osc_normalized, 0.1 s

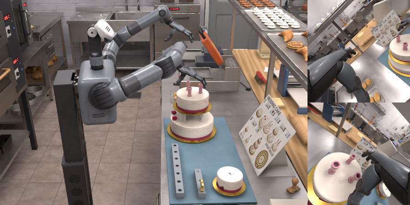R 547 171 328, 1 0 -100, 97 -24 1, 96, tips 17 -37 107, 32 130 106, 6 131 107, -20 131 104. L 545 513 482, 0 0 -100, -96 27 0, 96, tips 17 37 106, 32 -130 106, 6 -131 107, -20 -130 104. Base. Camera 148 -1612 1138, 10 89 -45, 99 -12 -2

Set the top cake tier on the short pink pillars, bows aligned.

[0.016, -0.072, 0.045, 0.017, 0.018, -0.041, -1.00, 0.000, 0.000, 0.000, 0.000, 0.000, 0.000, 0.000, 0.000, 0.000, 0.000, 0.000, 0.000, 0.000, 0.000, 0.000, 0.000, 0.000, 0.000, -1.00, 0.000, 0.000, 0.000, 0.000, 0.000, 0.000, 0.000, 0.000, 0.000, 0.000, 0.000, 0.000, 0.000, 0.000, 0.000]
